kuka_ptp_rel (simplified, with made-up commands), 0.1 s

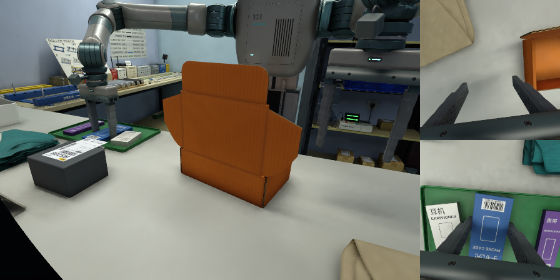R joints 99 68 -123 105 -93 65 -141, 526 -470 20, 0 0 -100, -5 -100 0, 73. L joints 101 43 -107 99 97 -79 42, 623 255 147, 0 0 -100, -23 -97 0, 96. Torso joints 694. Base. Camera 1093 171 311, -86 -36 -37, -40 92 2

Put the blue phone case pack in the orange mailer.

R: PTP_REL {A1 2.22, A2 -0.45, A3 -0.01, A4 1.88, A5 0.84, A6 1.75, A7 4.89}
R: GRIP(65.6)
